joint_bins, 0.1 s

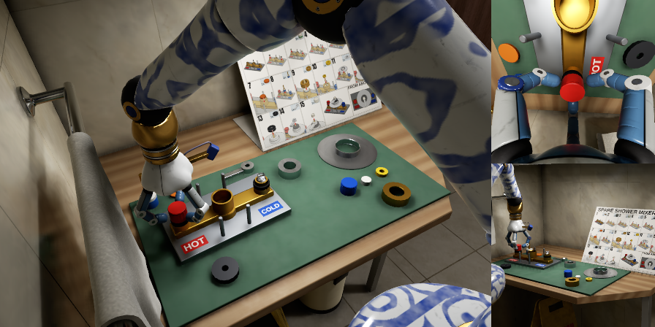R joints -15 46 14 84 -13 51 -119, 554 221 71, 1 0 -100, -88 47 0, 43, tips 0 -29 133, 26 15 132, -25 14 132. Torso joints 525. Camera 76 300 566, 69 -34 -64, -48 -87 -6

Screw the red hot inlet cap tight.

133 129 135 129 122 128 104 59 128 129 128 127 128 128 129 128 128 128
